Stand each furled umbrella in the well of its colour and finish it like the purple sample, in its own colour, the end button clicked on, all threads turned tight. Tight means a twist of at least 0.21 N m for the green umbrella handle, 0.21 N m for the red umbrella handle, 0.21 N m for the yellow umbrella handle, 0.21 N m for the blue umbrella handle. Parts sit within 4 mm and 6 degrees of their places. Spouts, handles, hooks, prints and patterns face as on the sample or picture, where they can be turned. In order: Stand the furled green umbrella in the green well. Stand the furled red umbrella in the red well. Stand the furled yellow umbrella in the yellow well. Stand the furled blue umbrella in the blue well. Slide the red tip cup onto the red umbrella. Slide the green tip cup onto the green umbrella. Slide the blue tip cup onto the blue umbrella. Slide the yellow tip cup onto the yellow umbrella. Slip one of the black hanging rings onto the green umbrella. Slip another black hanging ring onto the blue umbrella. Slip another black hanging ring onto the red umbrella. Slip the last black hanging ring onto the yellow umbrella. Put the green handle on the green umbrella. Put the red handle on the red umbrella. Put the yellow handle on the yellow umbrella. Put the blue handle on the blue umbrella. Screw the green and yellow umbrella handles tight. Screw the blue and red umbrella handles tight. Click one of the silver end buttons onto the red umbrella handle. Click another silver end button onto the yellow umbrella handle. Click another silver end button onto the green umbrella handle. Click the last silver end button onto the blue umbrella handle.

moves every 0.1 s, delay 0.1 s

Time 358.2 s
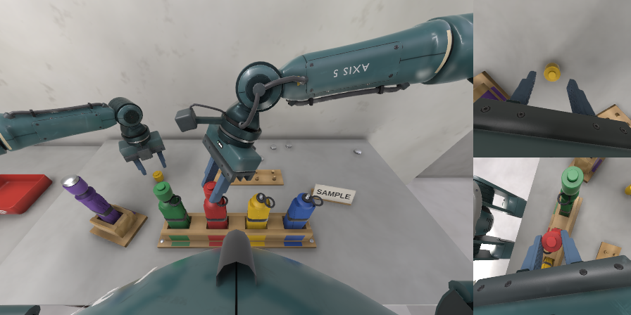C545 R486576297460589477450501587031e581512302 L431612346501600501587499550054e385540287 E500545

hold
hold
R500501501500500500518 L500507500
L500514500
L500521500
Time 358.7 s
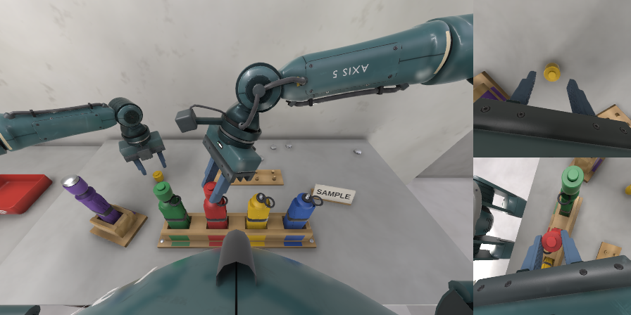C545 R486577297461589477450501587032e581512302 L431612346501600501587499550054e386540287 E500545

R500499500 L500522500e503506503
R500493499e500494497 L500520500
R500487500 L500514500500500500460
R500482503 L499507500500500500460
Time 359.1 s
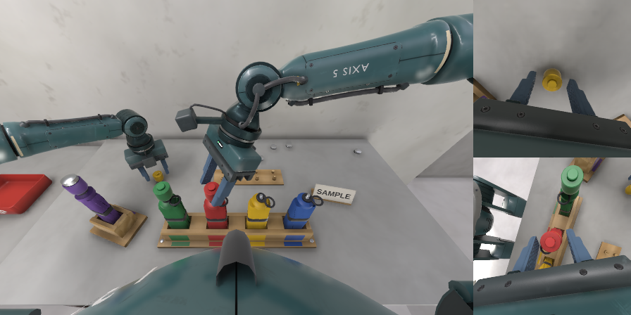C545 R486576297461589477450501587049e581511302 L431621346501600501587499550054e387543288 E500545

R501483510500502499506 L500502500500500500460
R505493528500506497500 L500500500500500500460
R508505547500510496500 L500500500500500500467
R510515559500514494500 L500500500
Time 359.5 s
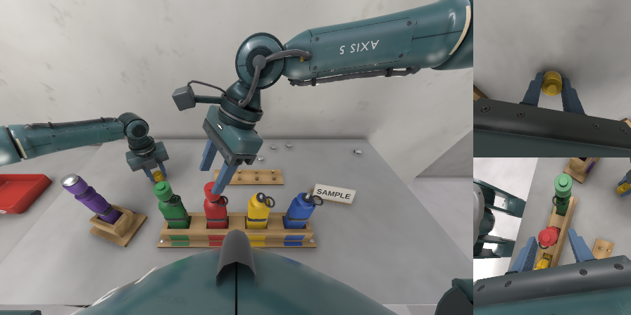C545 R486570302461590478453501589055e581508301 L431622346501600501587499550031e387544289 E500545

R511520563500516493500
R512524564501518493500
R512527563501519494500 L500499500
R511529561502520494500 L500493500
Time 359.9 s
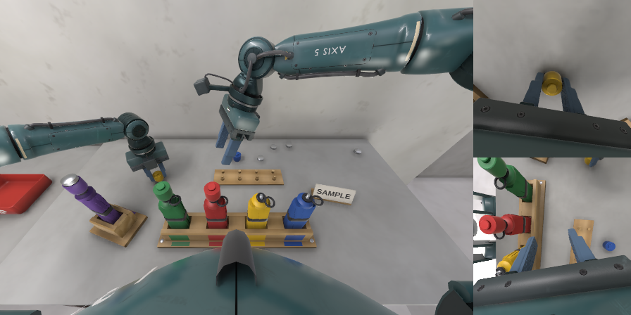C545 R491578327466593486474505596055e577512304 L431622346501600501587499550031e387544289 E500545

R510532559502520494500 L501484500500501499500
R510535557502519495500 L506471497500503499500
R510540555502519495500 L514460492500506500500
R509545549503518496500 L527454485500509501500e501480501
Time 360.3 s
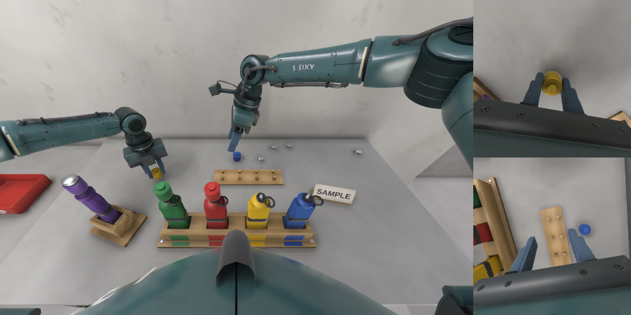C545 R495591352471596496501504600055e568520308 L432616346502600501587498548031e386542288 E500545

R507547540503515497500 L537454479499512500500e506477505
R505539526503510498500 L545457475499514500500e509481508
R502528513502506499500 L548463473499514500500e513485511
R499515505501503500500 L551466471500514500500e519483515
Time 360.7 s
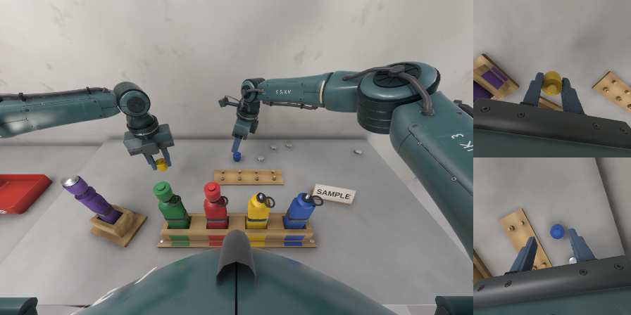C545 R498609368476597504522501598055e558533311 L446598338501600501594499534031e387534289 E500545

R500510501500502500500 L552469470500515500500e524481517
L553471470499516500500
L554474470499516499500
L554476469500515499500
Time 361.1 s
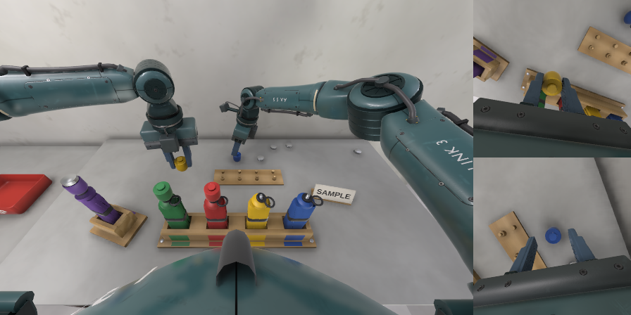C545 R498613369476597505525501597055e557535311 L467584325501600500599499513031e397526296 E500545

L554477469500515499500
L556479468500515500500
L557481469499514500500e551482515
L556484469500512500500
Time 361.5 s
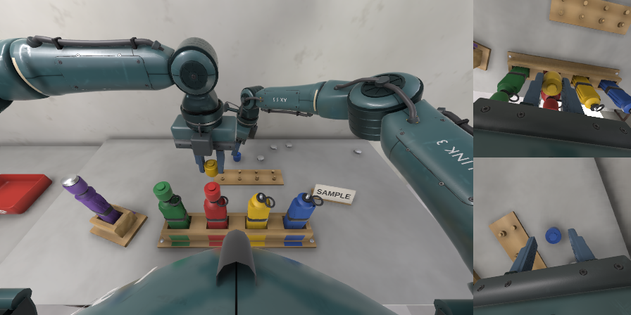C545 R498613369476597506525501597055e557535311 L490575312501600500600499491031e414520304 E500545

L553487470500510499500
L540494477500507499500
L526499485499505499500
L512504494
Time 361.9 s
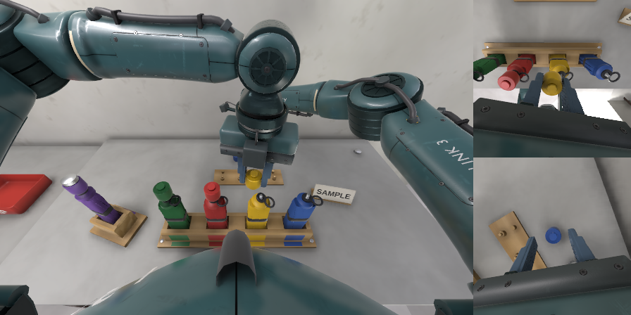C545 R498613369476597506525501597055e557535311 L510570299501600500597499476031e435515307 E500545

L504505498
L500504500
hold
hold
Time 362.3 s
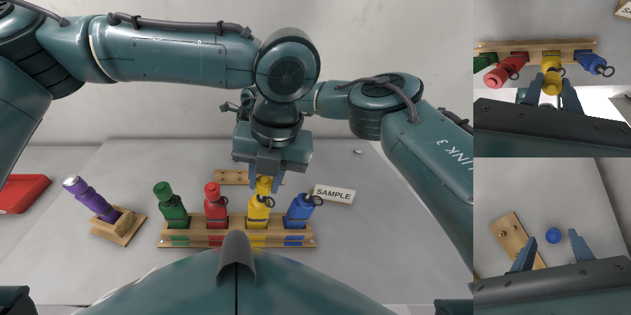C545 R498613369476597506525501597055e557535311 L514571297501600499597498474031e438516308 E500545

hold
L500501500
L500503500
L500505500
L499506500
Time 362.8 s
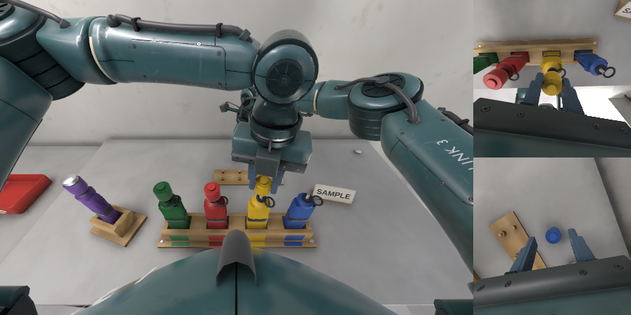C545 R498613369476597506525501597055e557535311 L513572298501600499597498474031e438516308 E500545

L499505500
L500505501
L500505500
L500506500
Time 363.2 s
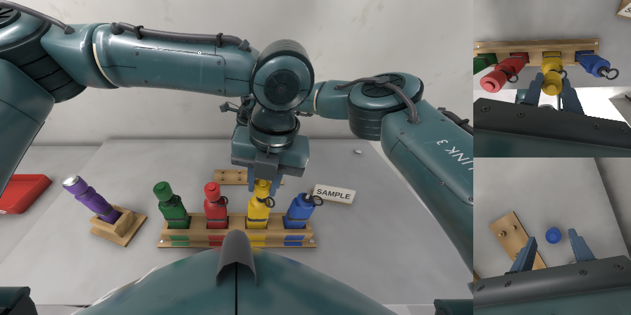C545 R498613369476597506525501597055e557535311 L513574298501600499597498474031e438517308 E500545

L500505500
L500504500
L500503500
L500502500
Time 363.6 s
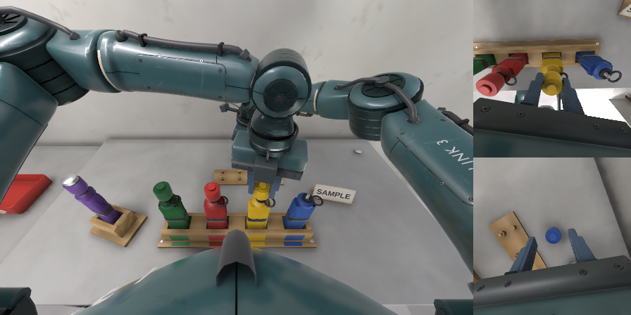C545 R498613369476597506525501597055e557535311 L513576298501600499597498474031e438518309 E500545

hold
hold
hold
R500506500 L500501500500500500517
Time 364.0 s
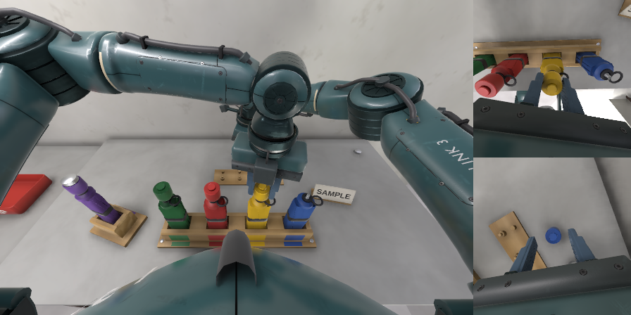C545 R498613369476597506525501597055e557535311 L513576298501600499597499474031e438518309 E500545

R500513500501500500500
R500520500
R500523500 L500498500
R500520500 L500493500
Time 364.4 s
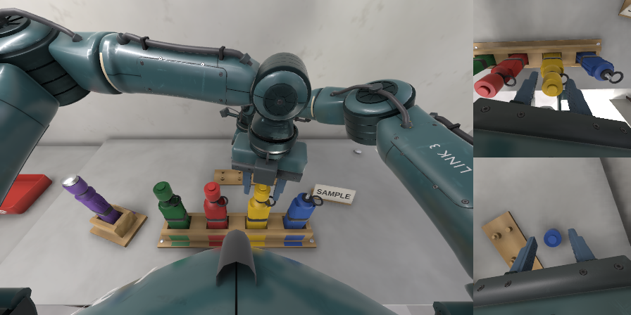C545 R498619369476597506525500597055e557538311 L513577298501600499597499474048e438518309 E500545

R500513500500500500460 L500486500
R500506500500500500460 L496476500
R500502500500500500460 L489467499e488482493
R500500500500500500460 L472466498
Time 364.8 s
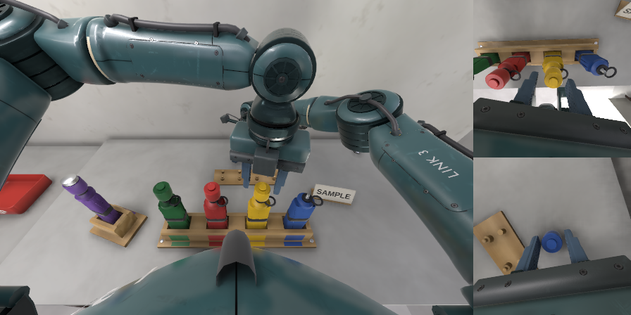C545 R498624369476597506525500597038e555542311 L512569298501600499597499474048e437516308 E500545

R500500500500500500467 L455470497
L443478497
L442485497501500500500
L449490497
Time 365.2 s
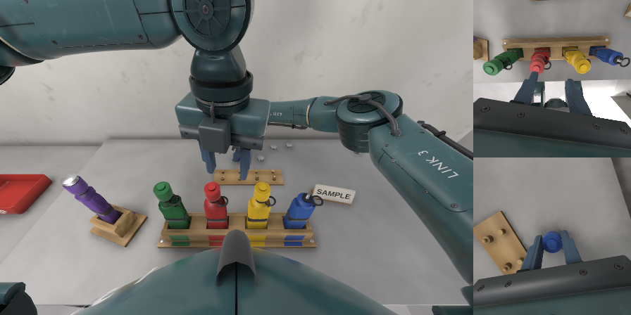C545 R498624369476597506525500597031e556542311 L491557297502600500597498474048e415512301 E500545

R500499500 L459494498
R500493500 L474497499
R500484499 L487499499
R503470494500498500500
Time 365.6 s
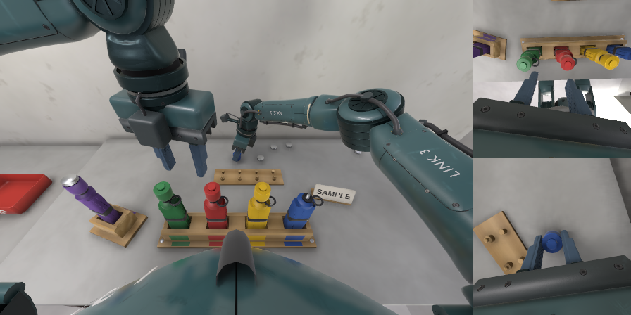C545 R498622369476597506525500597031e556541311 L479555296502600501597498474048e404513296 E500545

R507459487500495500500
R513451475500492500500
R519450464500491499500
R523454456499490499500
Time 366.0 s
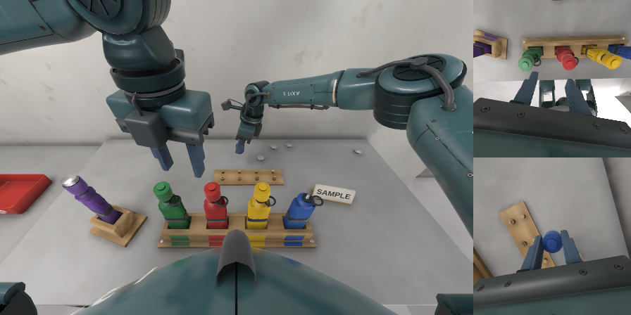C545 R502605362476597505518499598031e564529310 L478556296502600500597499474048e403514296 E500545

R525459452499489500500
R526463449499488500500
R528466446499487500500e542472472
R528469445499487499500 L500500500
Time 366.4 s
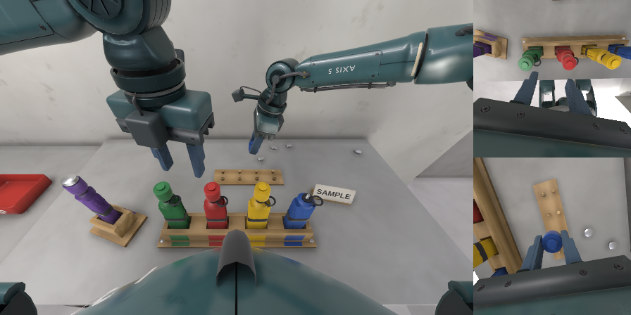C545 R514586339476597501500499600031e587511299 L478556296501600500597499474048e403514296 E500545

R529472444499488499500
R529474443499489500500
R530476442499489500500
R530479443499490500500
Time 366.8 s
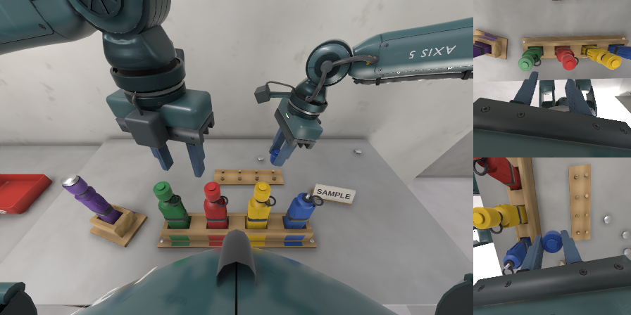C545 R526575316476597497484499599031e605505284 L478555296502600500597499474048e403514296 E500545

R528484446499491500500
R522492458499494500500
R515499472499496500500
R507503487
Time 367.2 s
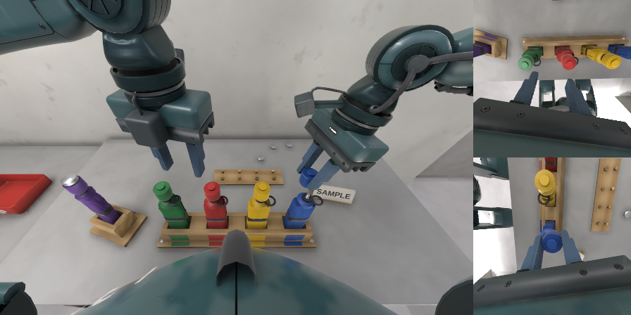C545 R534570299476597495475499597031e615507273 L478555296501600500597499474048e403514296 E500545

R502505496499499500500
hold
hold
hold
